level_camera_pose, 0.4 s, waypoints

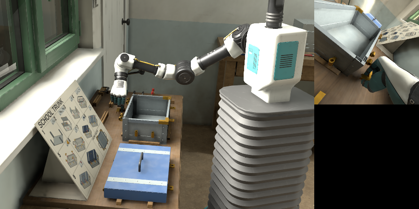R -141 706 1640, 0 100 0, -2 0 -100, 3, tips 15 33 124, 16 57 125, 7 44 67, -9 40 59, -21 40 54. Base. Camera 765, 2 38 92, 100 -4 0
R465676660500600500498500400003t500500500i500500500m500500500r500500500l500500500 B500500500

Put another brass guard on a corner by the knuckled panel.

R469656663499600498492498400000t501514496i502486495m500500496r499501498l500500499
